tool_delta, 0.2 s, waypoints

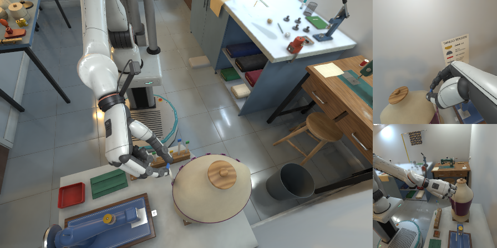R -32 457 160, 73 64 -21, -23 -6 -97, 0, tips 30 54 177, 31 88 178, 9 62 106, -14 57 95, -30 54 89. Camera 881, 6 84 53, 100 -7 0

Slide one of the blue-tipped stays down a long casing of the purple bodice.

R469496534500500500501t501506498i499495499m500500500r500500500l500500500
